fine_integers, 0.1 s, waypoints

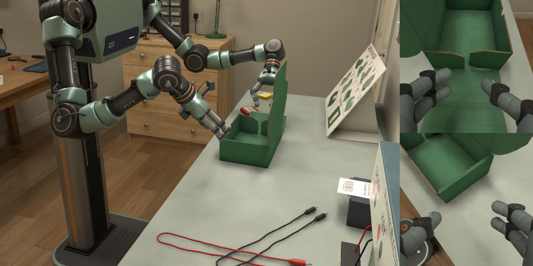R 549 -240 142, 37 49 -79, 80 -59 1, 62, tips 0 -40 145, 12 39 147, -12 39 147. L 617 146 98, 3 -73 -68, -100 0 -4, 36, tips 0 27 145, 12 -26 147, -12 -26 146. Base. Camera 872 -1244 601, -31 86 -41, 94 34 0
54914,-24004,14240,-24349,-12365,-8431,6197,0,-4007,14545,1151,3914,14652,-1152,3886,14666,61667,14643,9850,17328,-17680,7918,3598,0,2696,14542,1151,-2597,14667,-1152,-2627,14644,0,0,0

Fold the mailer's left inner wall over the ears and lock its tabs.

57261,-23142,13240,-22859,-13860,-8427,6519,0,-4148,14545,1151,4054,14651,-1152,4030,14666,61869,18446,8350,16123,-18914,8520,1888,0,1424,14162,1152,-1605,14405,-1151,-1650,14379,-19,-81,-4
